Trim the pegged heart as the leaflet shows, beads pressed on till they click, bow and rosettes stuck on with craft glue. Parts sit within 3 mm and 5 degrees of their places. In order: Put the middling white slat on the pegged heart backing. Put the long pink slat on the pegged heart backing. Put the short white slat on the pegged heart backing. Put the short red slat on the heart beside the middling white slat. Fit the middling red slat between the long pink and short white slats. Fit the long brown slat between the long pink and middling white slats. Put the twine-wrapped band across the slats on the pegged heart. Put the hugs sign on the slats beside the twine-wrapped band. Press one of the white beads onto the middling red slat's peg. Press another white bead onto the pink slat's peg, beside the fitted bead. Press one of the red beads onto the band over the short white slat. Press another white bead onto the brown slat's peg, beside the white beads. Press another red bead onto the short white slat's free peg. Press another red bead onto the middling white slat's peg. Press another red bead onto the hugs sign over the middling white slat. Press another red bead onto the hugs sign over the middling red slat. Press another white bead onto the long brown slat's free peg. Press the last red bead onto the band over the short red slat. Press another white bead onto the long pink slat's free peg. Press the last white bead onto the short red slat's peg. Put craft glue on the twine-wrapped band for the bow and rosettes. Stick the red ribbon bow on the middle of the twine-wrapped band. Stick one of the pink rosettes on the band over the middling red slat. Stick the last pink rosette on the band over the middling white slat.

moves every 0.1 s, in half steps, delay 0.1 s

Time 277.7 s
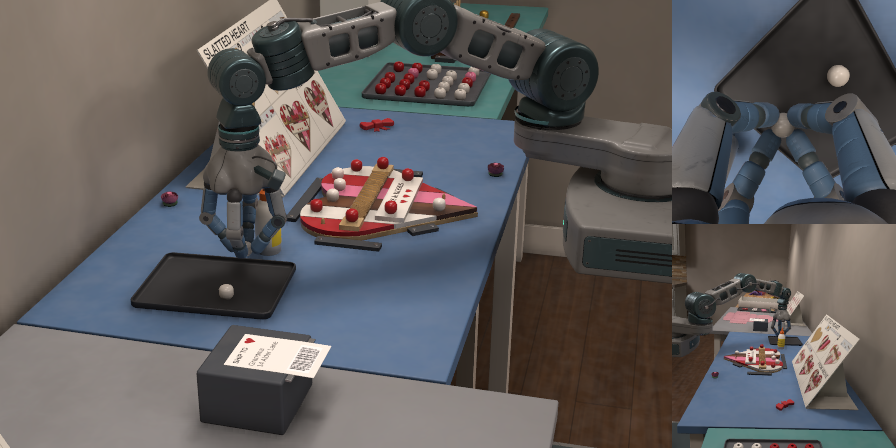C524 R467678633499600500401499512017t500481656i518500657m500516655r483500656e533598660

R624482556499484497500
R623486560499484497500
R620488567499484497500
R615492574501486496500
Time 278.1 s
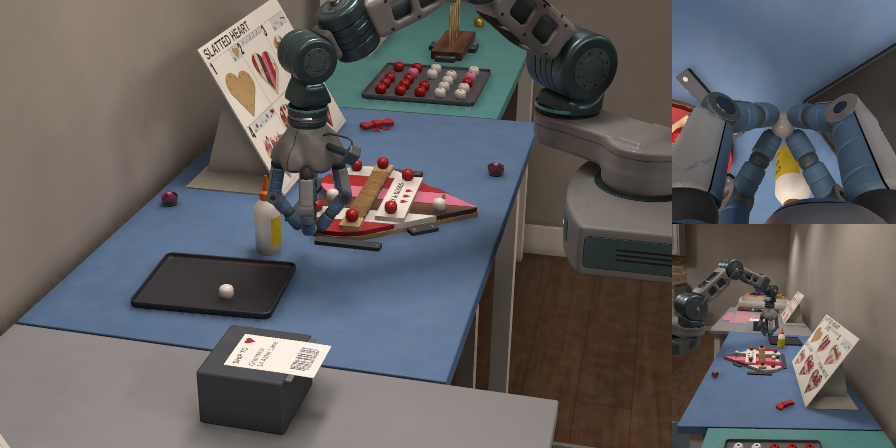C524 R492675644499600500400499501017t500481656i518500657m500516655r483500656e553583674

R608494580501486496500
R603500588501484498500e589464557
R598504595499484497500e591474558
R591508601499484497500
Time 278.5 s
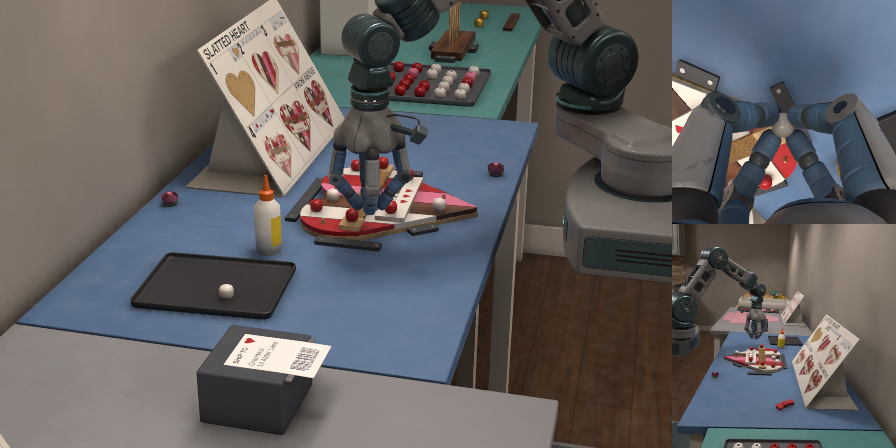C524 R515674661499600500400499490017t500481656i518500657m500516655r483500656e573573686

R585510605501486498500
R580514607501486498500m500492497
R576514606501486498500
R570514595501488498500
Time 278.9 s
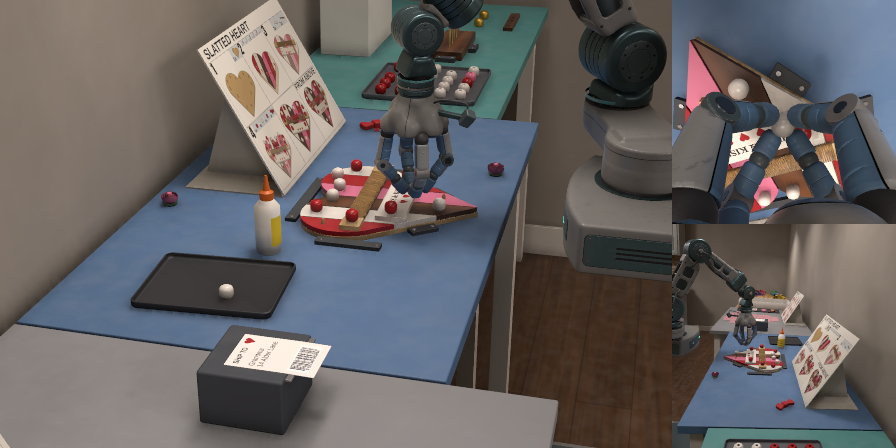C524 R533676682499600500402499480017t500481656i518500657m500516655r483500656e591568696

R558516577501490498500
R535520546501494498500
R513524520
R502518505
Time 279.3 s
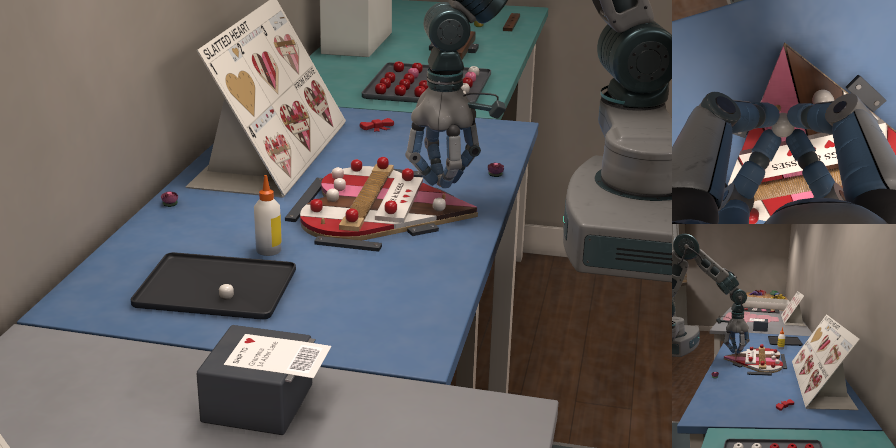C524 R545679698499600499404499472017t500481656i518500657m500516656r483500656e599566702

hold
hold
hold
hold
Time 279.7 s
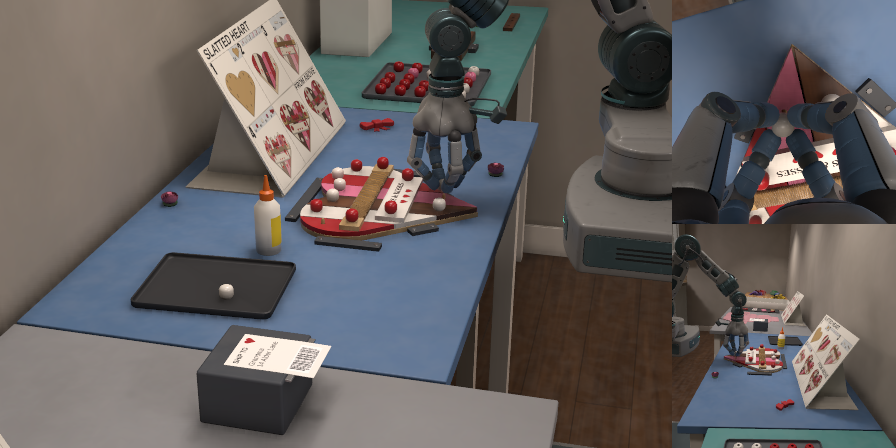C524 R546682699500600500404500472017t500481656i518500657m500516656r483500656e598567702

R500502500
R501504498
R501508498
R501510498
R500510500
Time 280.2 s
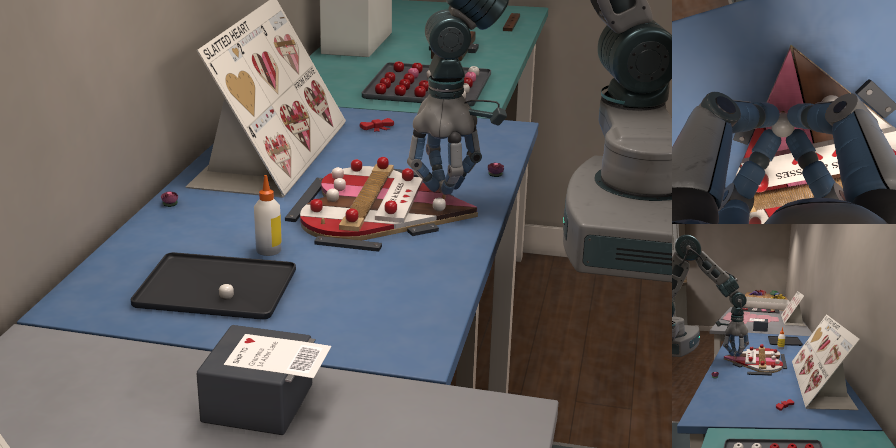C524 R546683699500600500404500472017t500481656i518500657m500516656r483500656e597567702

R500508500
R500506500
hold
hold
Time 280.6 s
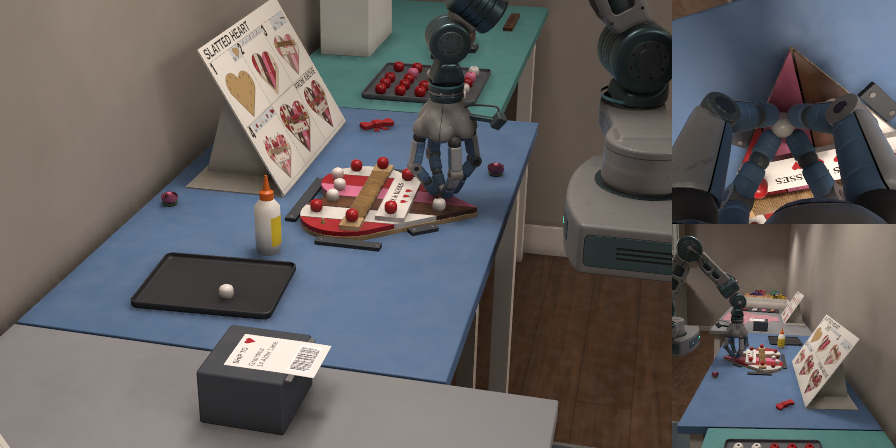C524 R546684699500600500404500472017t500481656i518500657m500516656r483500656e596568702

hold
R502506501t500510495i483500491m500487493r516500491
R502514501t500511495i482500490m500486492r517500491
R502516501
R502516501
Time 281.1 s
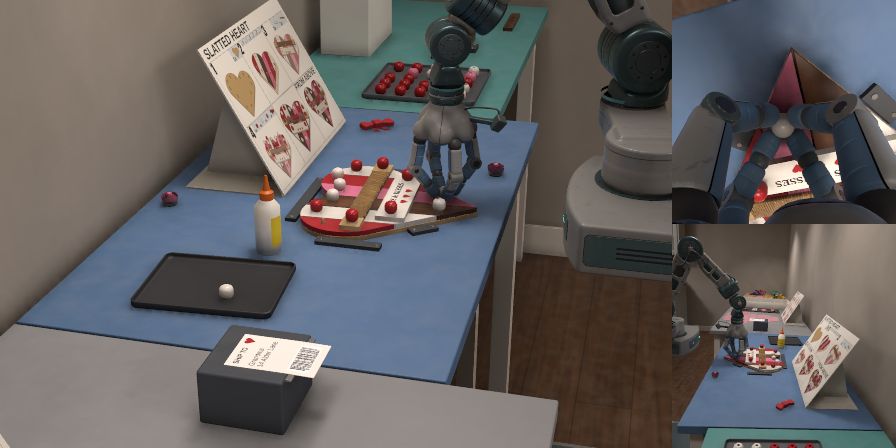C524 R546685699500600500404500472016t500481656i517500656m500516655r483500656e596568702

hold
hold
R502504501
R502498501t500508497i487500494m500489495r513500494
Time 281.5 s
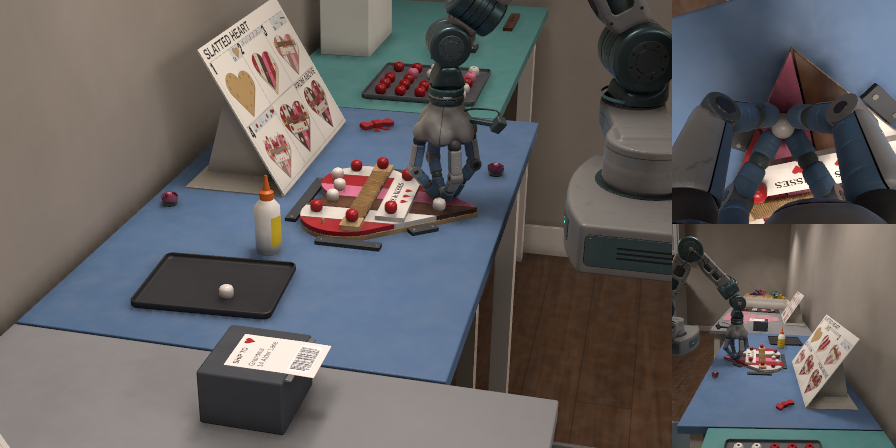C524 R546686699499600500404499472016t500481656i517500656m500516655r483500656e595568702

R502498501t500503499i495500498m500496498r504500498
Rt500499500i501500500m500501500r499500500
Rt500497500i503500500m500503500r497500500
hold
hold
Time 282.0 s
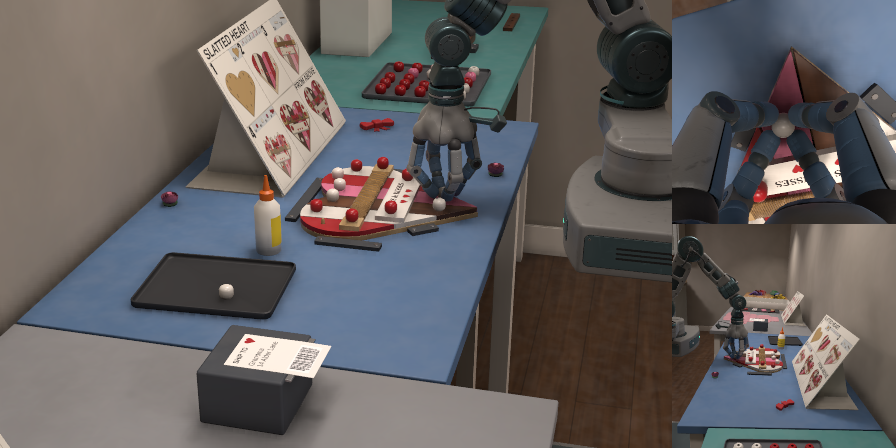C524 R546685699500600500404500472020t500479657i519500657m500518656r481500657e596568702

R500496500t500500499
R500486500t500501500
R497474497t500495500i506500500m500506500r494500500
R480462479t500494501i507500500m500508501r492500500
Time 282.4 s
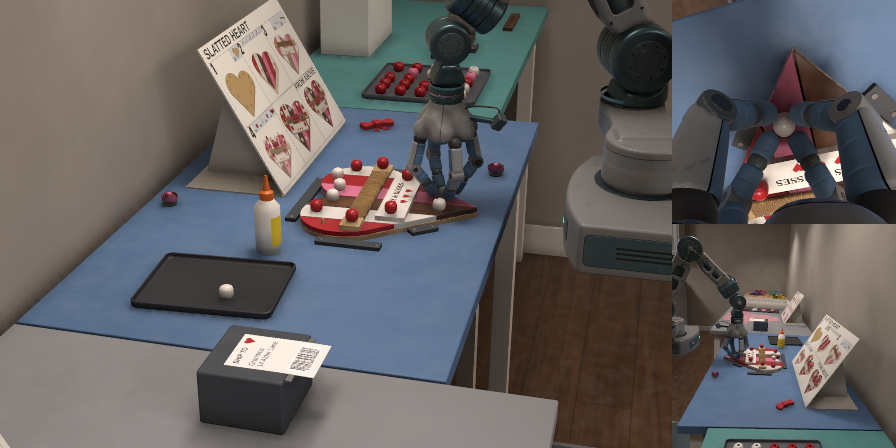C524 R546684699500600500404500472022t500478656i521500657m500519656r480500656e596568702

R458456460t500494501i507500501m500508502r493500501
R432464434i505500501r495500501
R411478415t500498501m500503501e433518469
R402486405m500502500e419526461
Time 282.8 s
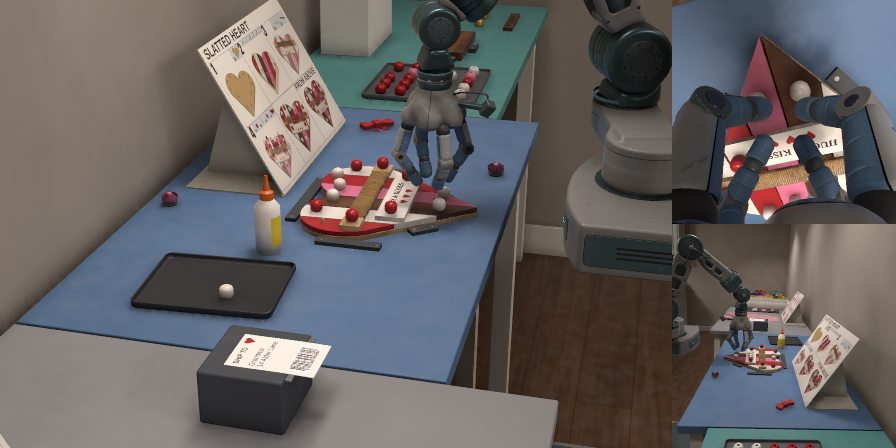C524 R538676691500600500404500472036t500472657i528500657m500527657r472500657e594567699

R402488405t500499500m500502500e418532457
R402490405e415532453
R402492405
R400496404
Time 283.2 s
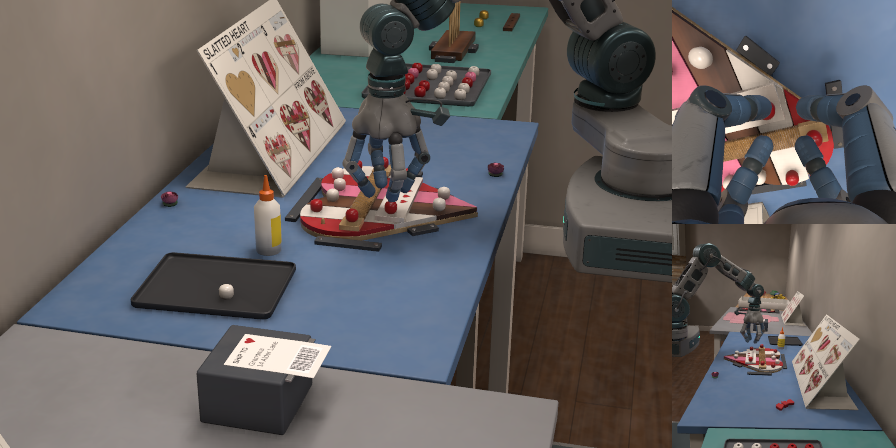C524 R518673671501600500404501473039t500471657i529500657m500529657r471500657e577573691

R402500405
R402504405
R402506405
R402510405
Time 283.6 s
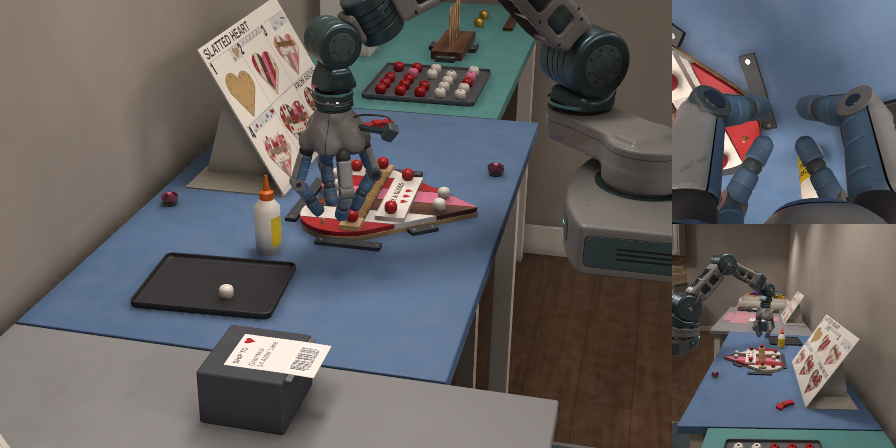C524 R497673651501600500404501473040t500471657i529500657m500529657r471500657e557581678

R402514405
R402516405
R404516406
R415514416e431572421
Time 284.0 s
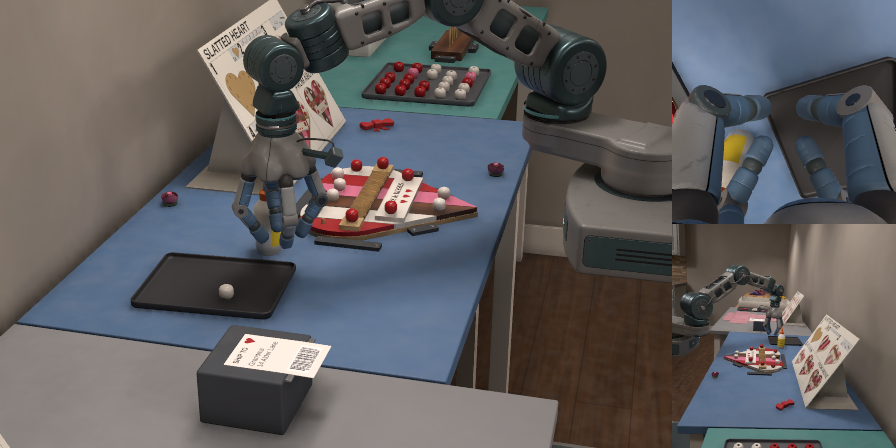C524 R476675632501600500404501472040t500471657i529500657m500529657r471500657e538593662

R427514430
R448510451
R467506470
R485502490
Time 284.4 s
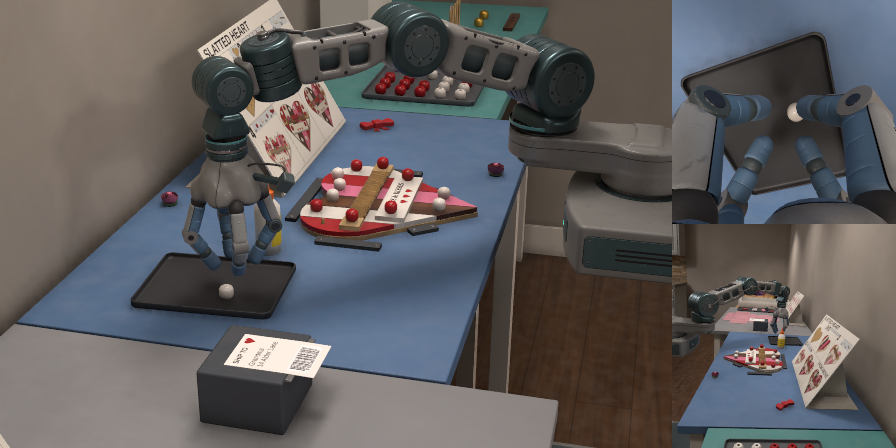C524 R461678616501600500404501472040t500471657i529500657m500529657r471500657e526606647

R494500498
hold
hold
hold
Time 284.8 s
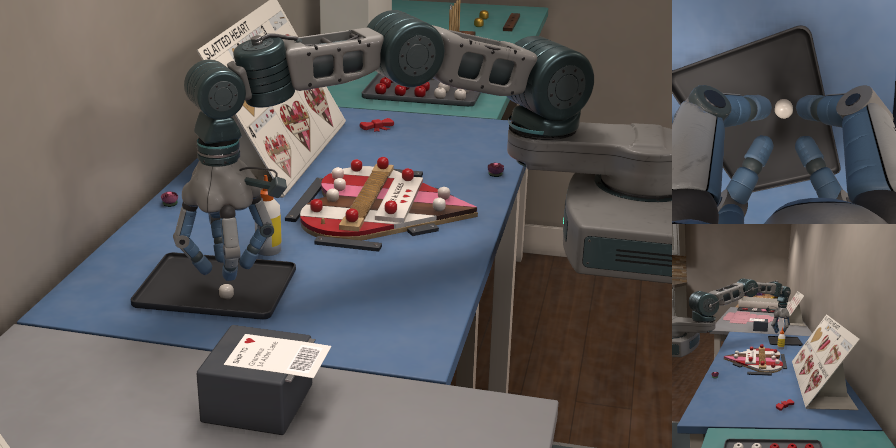C524 R459678615500600500404500472040t500471657i529500657m500529657r471500657e525608645

R499512504t500501500i498500500m500498500r502500500
R497526503t500504499i493500498m500493498r506500498
R495538502t500501500i498500500m500499500r501500500
R497540501t500504499i494500498m500494498r506500498
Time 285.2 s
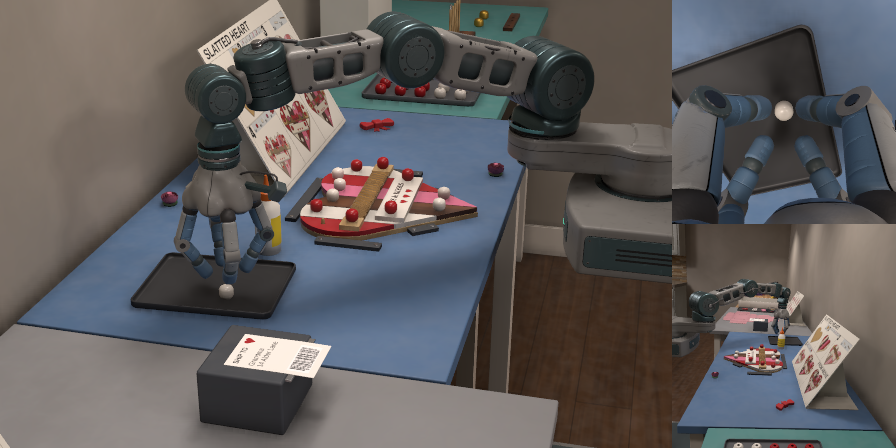C524 R459681615500600500404500472037t500472657i527500657m500528657r473500657e524609645

R499534502t500502501i499500501m500499501r501500501
R500526500t500502499i497500499m500497499r503500499
R500514500t500501500i501500501m500500501r499500501
R500506500t500503499i496500499m500497499r504500499
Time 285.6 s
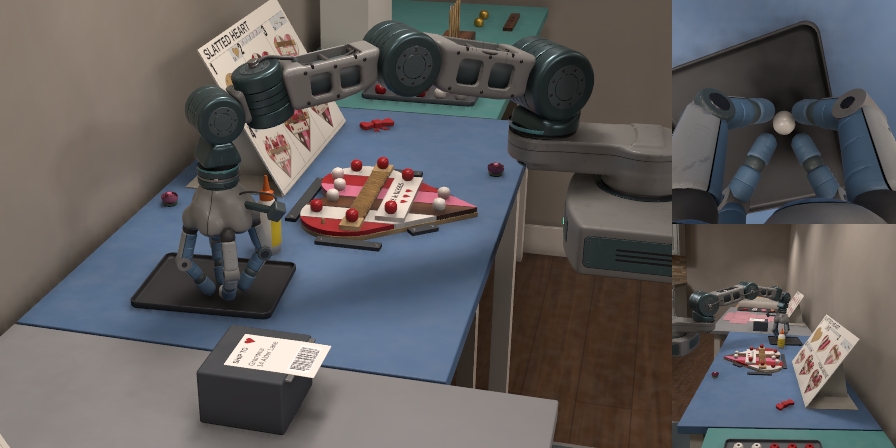C524 R458688615500600500404500472030t500475657i524500657m500524657r476500657e523612645

Rt500498501i502500501m500502501r498500501
Rt500501500i496500499m500497499r504500499
Rt500503501i498500501m500498501r502500501
Ri497500501m500497501r503500501
Rt500504500i497500501m500497501r503500501
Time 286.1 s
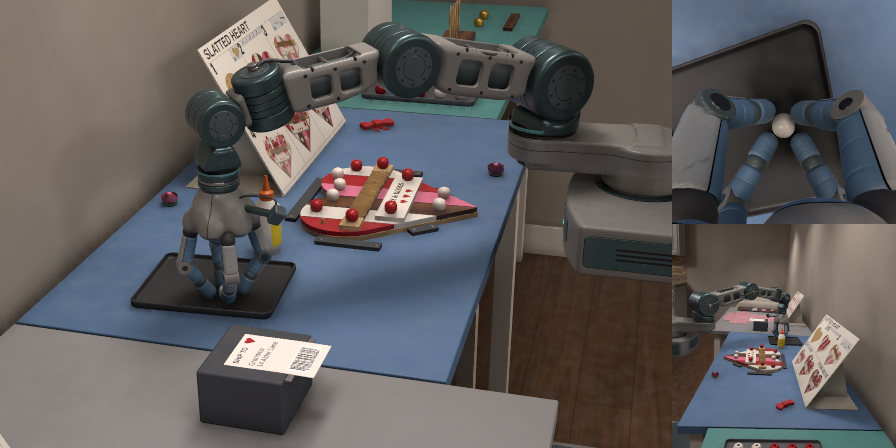C524 R458689615500600500404500472027t500476657i521500656m500522656r478500656e523612645

Rt500505500i496500500m500496500r504500500
Rt500505500i495500500m500495500r505500500
Rt500505500i499500500m500495500r501500500
Rt500502499i497500499m500498499r502500499
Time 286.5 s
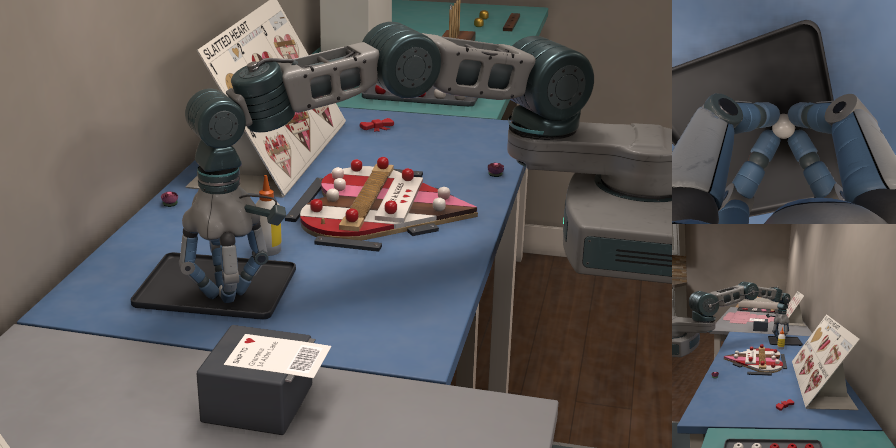C524 R458689615500600500404500472019t500481658i519500658m500519657r481500658e523612645

Rt500505497i492500496m500493496r508500496
Rt500508495i487500493m500488493r513500493
Rt500509495i486500492m500486493r514500493
Ri486500493m500487493
hold
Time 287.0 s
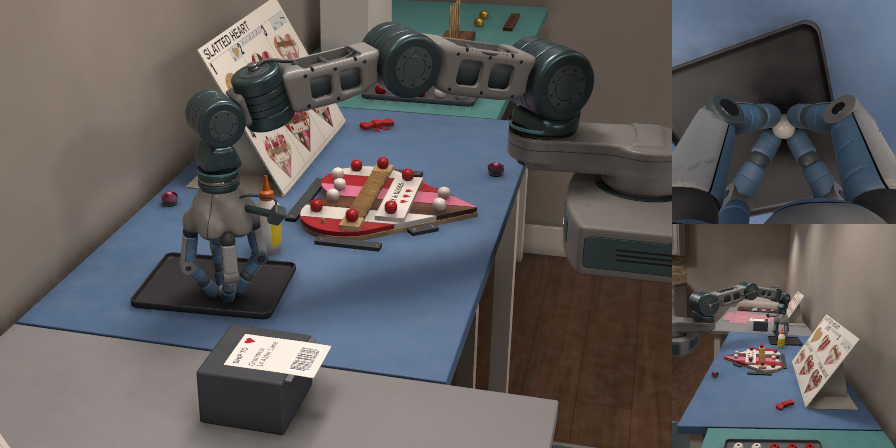C524 R458689615500600500404500472016t500483657i517500657m500518657r482500657e523612645

Ri487500494
Rm500488494
hold
R500492500
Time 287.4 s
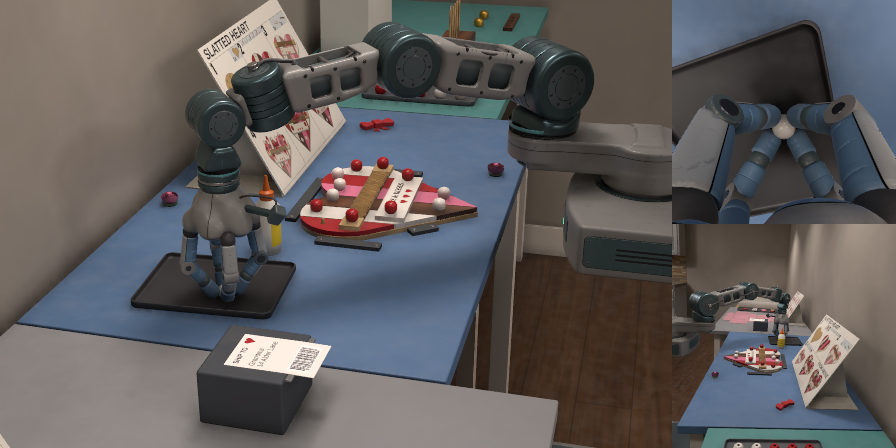C524 R458689615500600500404500472016t500483657i517500657m500517657r482500657e523612645

R500478500
R508458507500504500500
R525438519500512500500e522454526
R553430539500528500500e546434553
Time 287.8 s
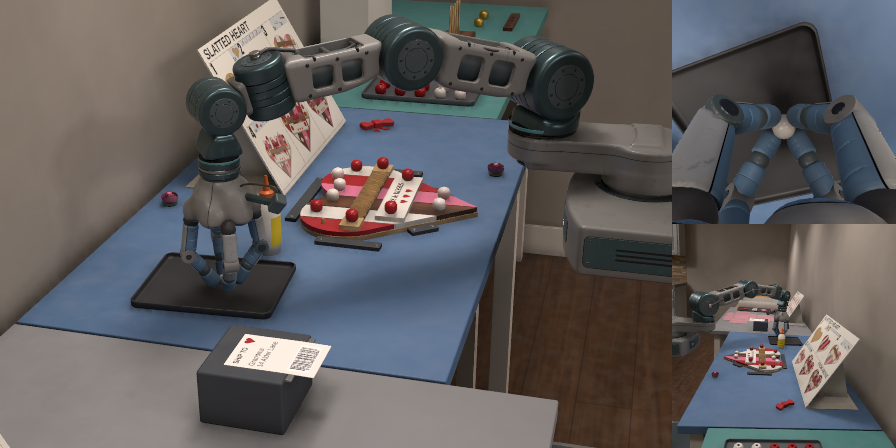C524 R460683616500600500403500474016t500483657i517500657m500517657r482500657e524609645

R582436559500544500500
R598448578501556498500
R602458590499560497500
R591474601499562497500
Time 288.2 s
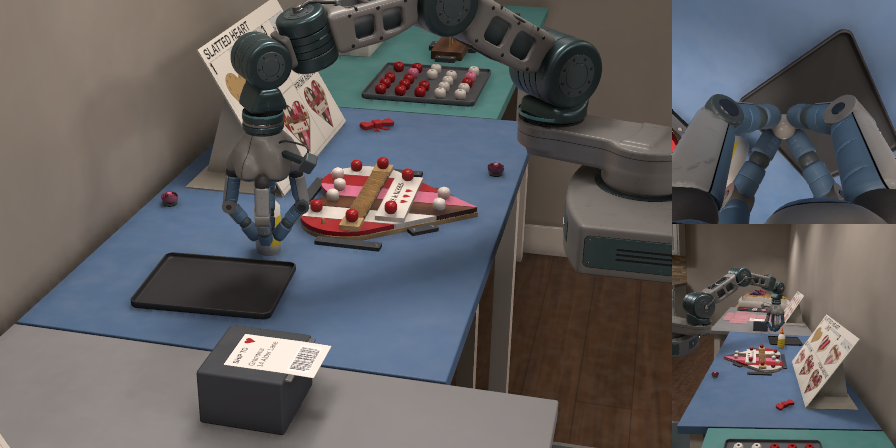C524 R476671629499600500400499507016t500483657i517500657m500517657r482500657e538593659

R574494616499564497500
R554516625499564497500
R534534630499562497500
R522540623501556498500e522502563
